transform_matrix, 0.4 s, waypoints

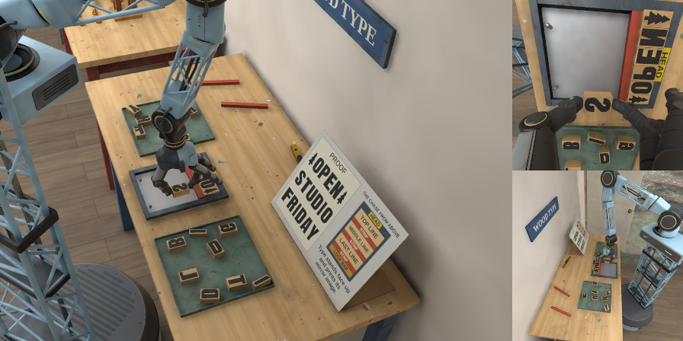R 297 -306 937, 2 -2 -100, 79 -61 3, 48, tips 0 -37 176, 30 116 164, 0 34 178, -30 115 165. Base. Camera -603 -1002 2139, 64 31 -71, 49 -87 5
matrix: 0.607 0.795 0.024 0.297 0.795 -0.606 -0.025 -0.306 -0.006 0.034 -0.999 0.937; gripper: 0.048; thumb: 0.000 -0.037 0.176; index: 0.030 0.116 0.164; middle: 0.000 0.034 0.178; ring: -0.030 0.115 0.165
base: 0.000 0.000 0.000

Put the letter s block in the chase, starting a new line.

matrix: 0.605 0.796 0.022 0.297 0.796 -0.605 -0.027 -0.306 -0.008 0.033 -0.999 0.929; gripper: 0.033; thumb: 0.000 -0.034 0.175; middle: 0.000 0.031 0.177
